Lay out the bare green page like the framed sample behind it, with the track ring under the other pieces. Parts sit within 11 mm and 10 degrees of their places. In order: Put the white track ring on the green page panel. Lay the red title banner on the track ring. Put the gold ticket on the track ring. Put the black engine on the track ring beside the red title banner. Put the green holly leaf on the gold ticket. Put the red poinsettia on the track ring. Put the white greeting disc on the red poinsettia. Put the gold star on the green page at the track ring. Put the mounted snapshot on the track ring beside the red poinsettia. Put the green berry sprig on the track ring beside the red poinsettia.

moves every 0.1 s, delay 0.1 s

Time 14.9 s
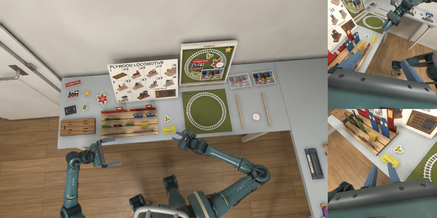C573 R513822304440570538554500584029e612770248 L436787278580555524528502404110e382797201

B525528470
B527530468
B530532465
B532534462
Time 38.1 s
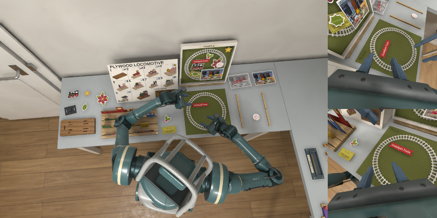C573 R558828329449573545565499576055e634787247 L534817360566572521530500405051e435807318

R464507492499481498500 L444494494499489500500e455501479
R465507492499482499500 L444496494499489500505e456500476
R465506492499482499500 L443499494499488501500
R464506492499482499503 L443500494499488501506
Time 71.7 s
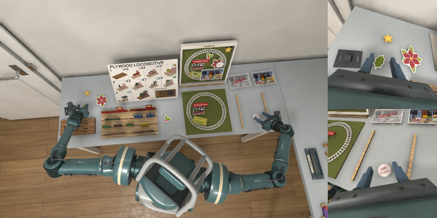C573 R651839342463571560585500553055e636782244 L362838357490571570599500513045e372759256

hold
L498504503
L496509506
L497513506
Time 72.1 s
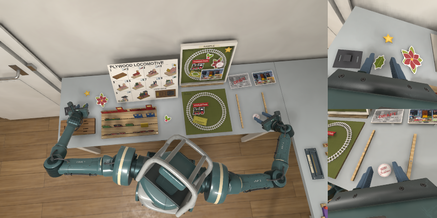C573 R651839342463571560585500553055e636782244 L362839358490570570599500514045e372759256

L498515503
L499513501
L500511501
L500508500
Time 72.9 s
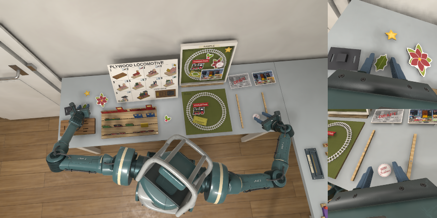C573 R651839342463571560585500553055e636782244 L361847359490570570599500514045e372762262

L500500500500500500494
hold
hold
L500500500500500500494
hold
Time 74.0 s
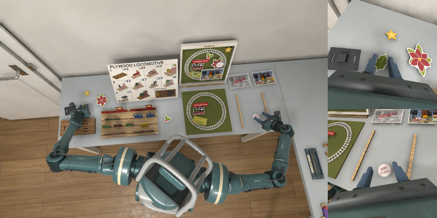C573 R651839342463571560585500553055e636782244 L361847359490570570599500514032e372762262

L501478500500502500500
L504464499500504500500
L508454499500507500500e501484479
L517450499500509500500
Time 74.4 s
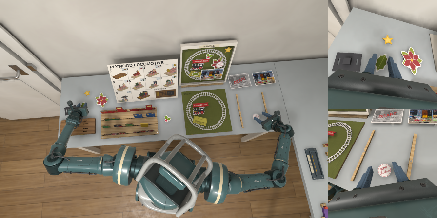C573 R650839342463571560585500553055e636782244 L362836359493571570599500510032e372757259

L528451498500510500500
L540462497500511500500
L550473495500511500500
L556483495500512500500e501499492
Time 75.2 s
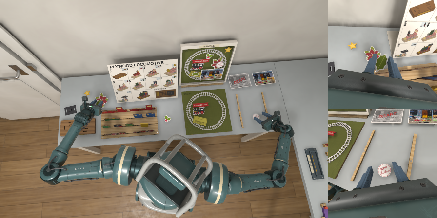C573 R650839342463571560585500553055e636782244 L400813355515571569598500478032e373753247

L560499494500514500500
L561501493500514500500
L560500493500514499500
L561500493500514499500
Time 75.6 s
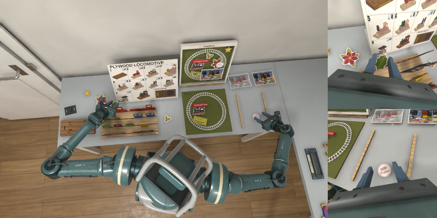C573 R651839342463571560585500553055e637782244 L425813353528571565591501459032e372754253

L560500493500514500500
L560500494500514500500
L560500493500514500500
L560500493500514500500
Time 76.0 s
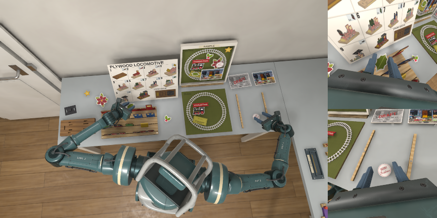C573 R651839342463571560585500553055e636782244 L450813350541571558581500442032e372758267

L560500493500514500500
L559500493499514500500e518513552
L559500493499514499500e523510552
L560499493500514499500
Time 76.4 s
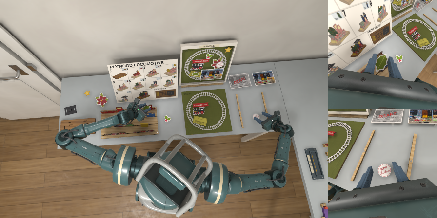C573 R650839342463571560585500553055e636782244 L475813347551571548568500427032e378764287

L560500493500514500500
L559500493500514500500
L558500493500513500500e542508545
L558501492500513500500e544506541
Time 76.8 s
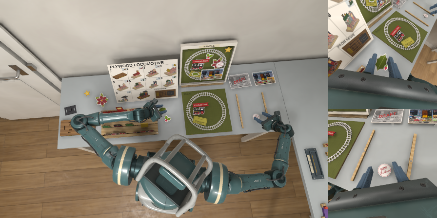C573 R651839342463571560585500553055e636782244 L500813344560571536552500415031e391769309

L559501493501513500500e546507537
L558502493501512500500e548507532
L557503493500512499500e549505527
L557506493500512499500e552504523
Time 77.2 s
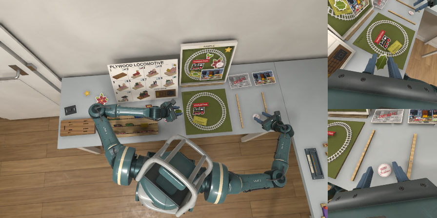C573 R651839342463571560585500553055e636782244 L525814341566571525536500407031e411772325

L556510493500511500500
L553517494500510500500
L548524494500510500500
L535532496500509499500
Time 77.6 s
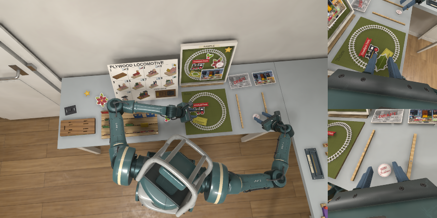C573 R651839342463571560585500553055e637782244 L548819338569571514520500402031e433775333

L521536498500507499500e521514499
L510534499500505500500e512514497
L505528500501504500500e507512497
L502521499500503500500
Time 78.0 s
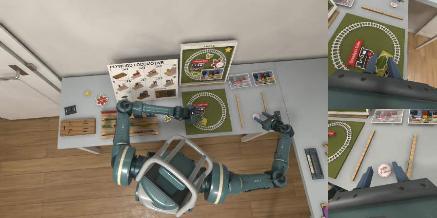C573 R651839342463571560585500553055e636782244 L557833337570571507510500401031e444781333

L501513500500502500500
L501507500
hold
L500501500
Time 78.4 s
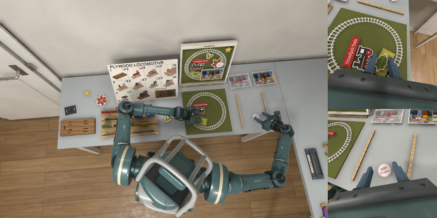C573 R650839342463571560585500553055e636782244 L557838337570571505508500400031e445784332

hold
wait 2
L500503499
L501507499500501500500
L501510499
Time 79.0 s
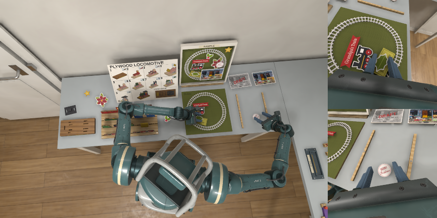C573 R651839342463571560585500553055e636782244 L557839337570571505508500400031e445784332

L500510500
L500509500
L500507500
L500505500
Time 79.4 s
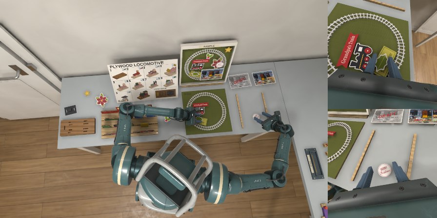C573 R651839342463571560585500553055e636782244 L558843337570571505507500400031e446786332

L500503500500500500510
L500502500500500500508
L500501500
hold
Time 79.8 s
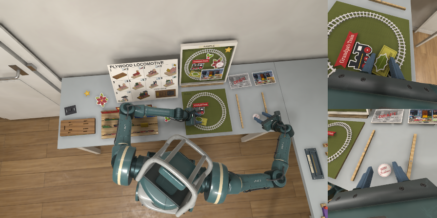C573 R651839342463571560585500553055e636782244 L558844337570571505507500400039e446787331

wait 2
L499491500
L498479500500499500500
L496464501500498500500
L492454501500497500508e489477506
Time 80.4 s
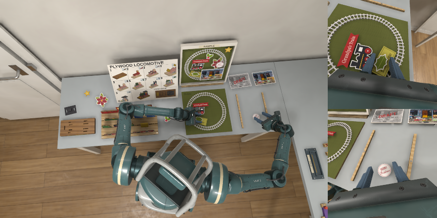C573 R651839342463571560585500553055e636782244 L557840337570571505508500400039e445785332

L483452501500496500500e480474505
L472457500500495500511e471475502
L460467499500495500500e459479497
L451477498500495500505
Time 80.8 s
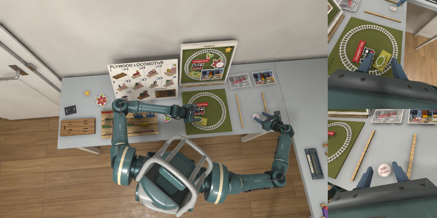C573 R651839342463571560585500553055e636782244 L550821337570571509513500401053e437775334

L447487498499495500500
L445492497499495500505
L444496497500495500500
L444498497500495500505e446492468
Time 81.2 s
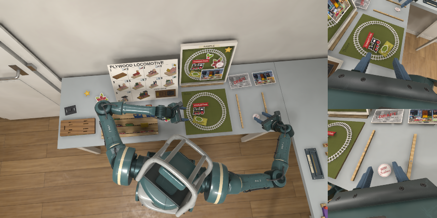C573 R650839342463571560585500553055e636782244 L529814336569571515521500402063e416771328

L444500497500495500500e448490463
L443500498499494500506e450490457
L444501500499494500500e453492452
L444500502500494500506e459491448
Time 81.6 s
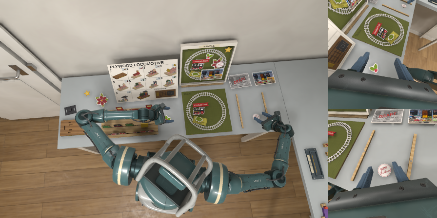C573 R650839342463571560585500553055e636782244 L505813335568571520528500404074e394767312

L444501504500494500500e464489446
L444501506500494501503e470488446
L444500508500494501500
L444500510500494500500
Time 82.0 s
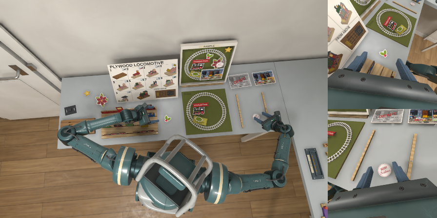C573 R650839342463571560585500553055e636782244 L482813336566571526537500407083e379763290

L444501512500494500500
L445501514500494501500
L445501516500494501500
L446501518500494500500
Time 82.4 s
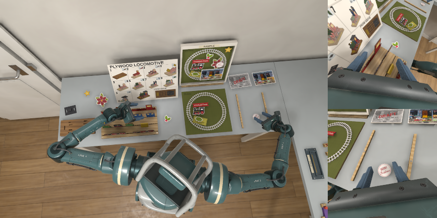C573 R651839342463571560585500553055e636782244 L458813341563571532545500411083e373760270

L447500520500494500500
L448500522500494501500
L448501524500494501500e499502495
L448502525500494500500e499504500
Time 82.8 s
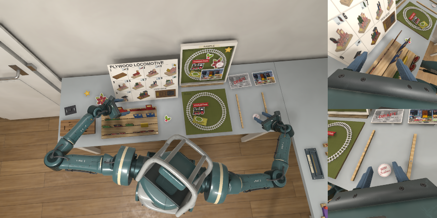C573 R650839342463571560585500553055e636782244 L436813349560571537552500415083e372758262

L449503524500495500500e500503505
L449504524500495501500e499502509
L449508524500494501500e501502513
L450512524500494501500e502503516
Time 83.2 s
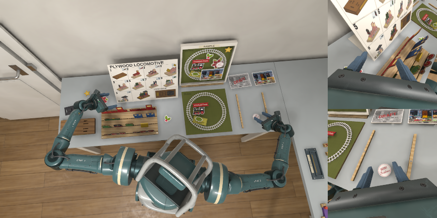C573 R651839342463571560585500553055e636782244 L415814359558571541559500419083e372759264

L455520521500495501500
L461528517500496500500
L473534511500496500500
L483536506500496501500
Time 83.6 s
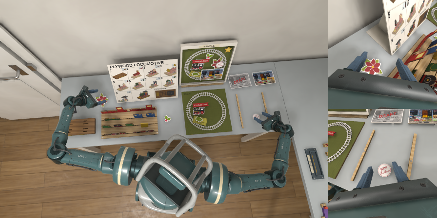C573 R650839342463571560585500553055e636782244 L396822368555570545564500423083e373761272

L491532502500497501500
L495526501500498501500
L497518500
L498512500500499500500
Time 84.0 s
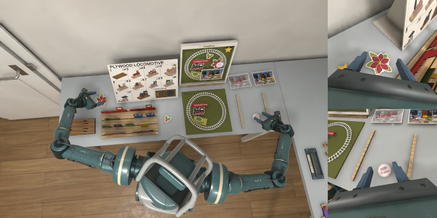C573 R650839342463571560585500553055e637782244 L391835370552571547567500426083e374763277

L500506500
hold
L500500500
hold
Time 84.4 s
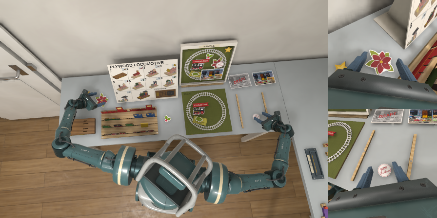C573 R651839342463571560585500553055e637782244 L391838370552571548568500426083e375763279

hold
L503505502
L506509504
L506514504
L504515503
L502514501
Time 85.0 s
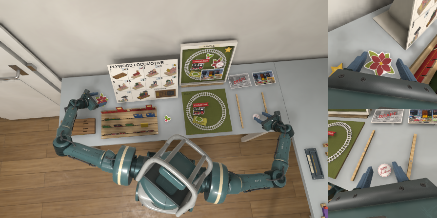C573 R651839342463571560585500553055e637782244 L392841371552571548568500426083e375764281

L500512500
L500508500
L500505500
L500502500
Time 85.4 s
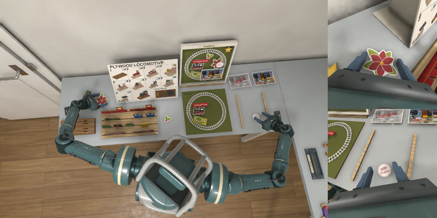C573 R651839342463571560585500553055e636782244 L393846371552571548568500427083e376766284

L500501500
hold
L500501500500500500494
hold
L500501500500500501494
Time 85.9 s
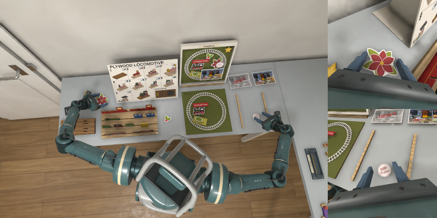C573 R651839342463571560585500553055e636782244 L393847371552570548568500426080e376766284

L500501500500500501494
L499501501500499500494
L499501501500499500494
L500501500500500500494
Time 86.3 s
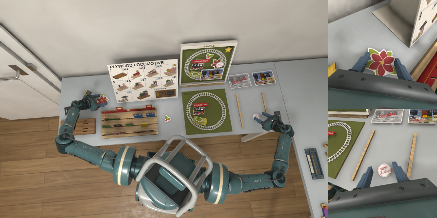C573 R651839342463571560585500553055e637782244 L393847371552571548568500427069e376766284

hold
L500501500500500500494
hold
hold
L500491500
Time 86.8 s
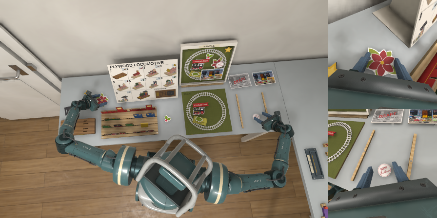C573 R651839342463571560585500553055e636782244 L393847371552570549568500427067e376766284

L500479499
L501463497500500500494
L501450496
L501443493500501500494
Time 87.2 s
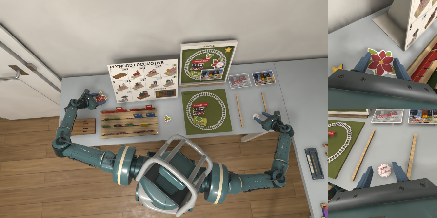C573 R650839342463571560585500553055e636782244 L393836371551571548568500427064e375763279

L502445487
Re500500501 L505456474500502499500e495496463
L511469464500503499500
L529484467500503499500
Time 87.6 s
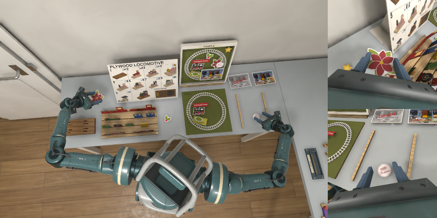C573 R651839342463571560585500553055e636782244 L394815362552571547567500426063e372760266

L546495476
L556499488500502499500
L558500494500503499500
L559500497500503500500
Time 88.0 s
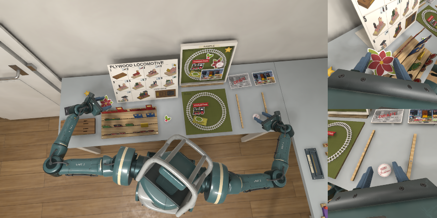C573 R651839342463571560585500553055e636782244 L413813354554571546565500424063e372758256

L559500499500503500500
L559499500500503499500
L559499501500503499500
L558500502
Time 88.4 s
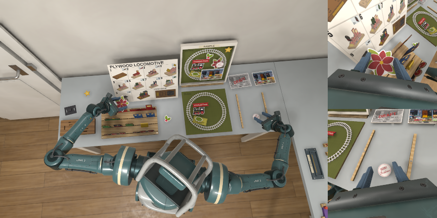C573 R651839342463571560585500553055e636782244 L437813353556571543561500421063e372758263

L559500502500502500500
L558500502500503500500
L559499502500503499500e514510548
L559500502500503499500e518507549
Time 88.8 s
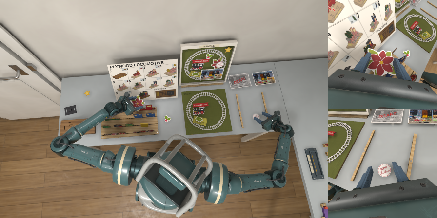C573 R651839342463571560585500553055e636782244 L459813354557571542559500419063e375761279

L557499503500502500500
L558500502500502500500
L558500502500503500500
L558500502500503500500
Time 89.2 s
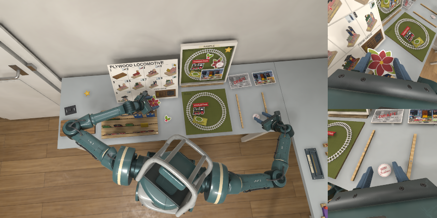C573 R651839342463571560585500553055e636782244 L487813355559571539555500417063e384765301

L557500502500502500500
L557500502500502500500e545506540
L558500502500503500500e547505536
L559500502500503500500e550505532
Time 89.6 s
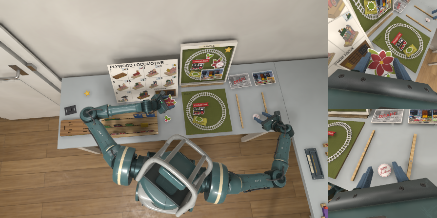C573 R650839342463571560585500553055e636782244 L511813356560571537552500415063e402769319

L558500502500502499500e553505527
L558500502501502499500
L557500502501503500500
L557500502500503500500
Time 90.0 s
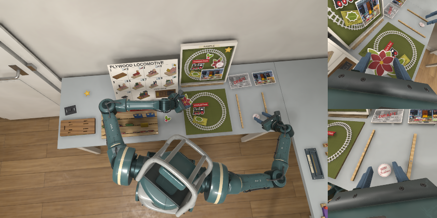C573 R650839342463571560585500553055e636782244 L535813357562571535549500413063e424771331

L557501503500502500500
L558503503500502500500e556501505
L558504503501502500500e557499501
L557507503501502500500
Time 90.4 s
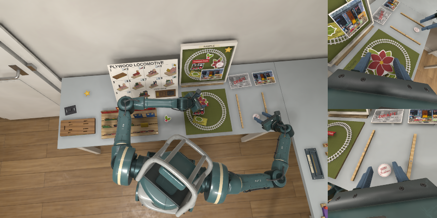C573 R651839342463571560585500553055e636782244 L560814358562571532546500411063e448773335

L555511503501502499500
L551520503500502499500
L545528502500502500500
L531535502501502500500
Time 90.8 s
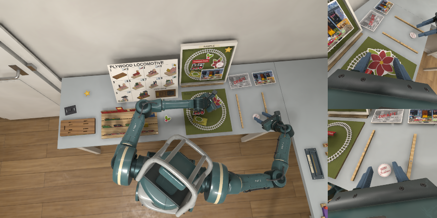C573 R651839342463571560585500553055e636782244 L582820359564571530543499410063e471775332

L518537502
L508534502500501499500
L504528501500501500500
L502520501500501500500
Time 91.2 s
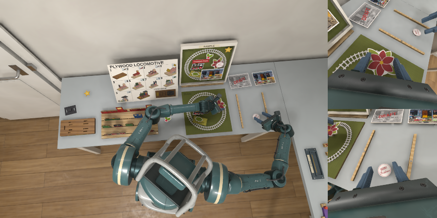C573 R651839342463571560585500553055e636782244 L590833359564571529542500409063e482782325

L502513500
L500507501
hold
hold
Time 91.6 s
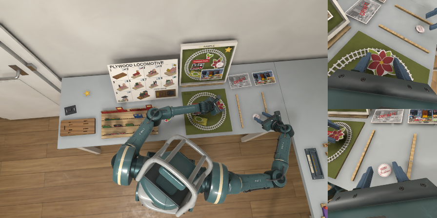C573 R651839342463571560585500553055e636783244 L591839359565571529541500409063e484785323

L500500500
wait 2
L499502499502500500500
L499504497503500500500
L498506496504500500500
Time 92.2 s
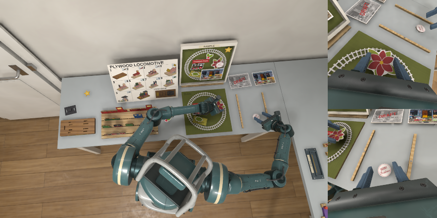C573 R651839342463571560585500553055e636783244 L590840359564570530541501409063e484785323

L499507497504499499500
L499508499503499499500
L500508499502500500500
L500507500
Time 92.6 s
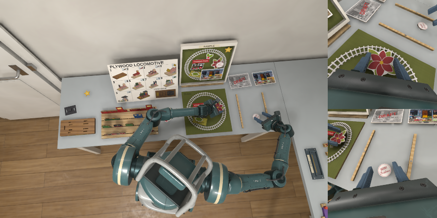C573 R650839342463571560585500553055e636783244 L590843358565568534542506409063e483788323

L500506499
L500504500
L500502500500500500510
L500501500500500500508
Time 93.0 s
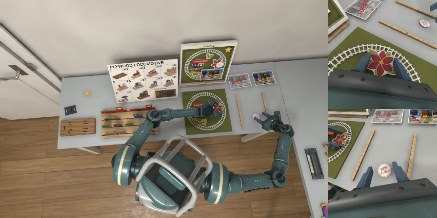C573 R650839342463571560585500553055e636783244 L590845358565568534541506409063e484789322

hold
hold
hold
hold
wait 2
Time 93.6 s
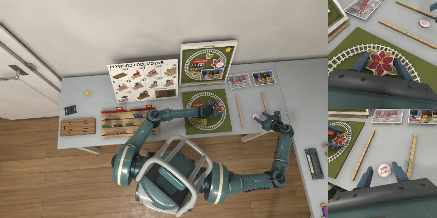C573 R651839342463571560585500553055e636783244 L590845358565568534541506409071e484789322

hold
hold
R499505503500501500500 L499491501
R498510505500503500500 L498479501500499500500e495487508
R497515505500504500500 L495462501500498500500e490479513
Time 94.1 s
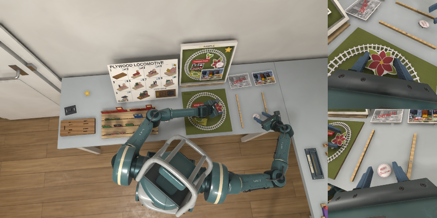C573 R650840342464571560586500552055e636783244 L589843358565568534542506409071e483788323

R499516503500504500500 L490453500500497500495e484475516
R500514501 L479452500500496500500
R500511501 L469458499500495500496
R500508501 L458468498499495500500
